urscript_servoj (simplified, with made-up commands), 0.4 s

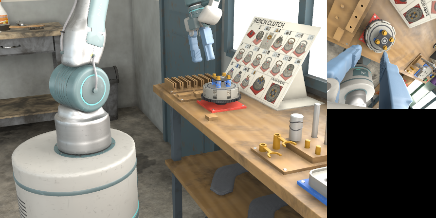R joints -18 14 104 -21 67 -163, 509 67 166, 6 -32 -94, 16 -93 33, 50. Torso joints 84. Base. Camera -291 -1059 437, 46 83 -31, 87 -49 -3
servoj([-0.3071, 0.2358, 1.8097, -0.3626, 1.1660, -2.8511])
rq_move(112)
set_torso([0.084])
set_base([0.000, 0.000, 0.0000])

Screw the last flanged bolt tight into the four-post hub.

servoj([-0.2504, 0.1445, 1.8215, -0.1745, 1.1995, -2.9945])
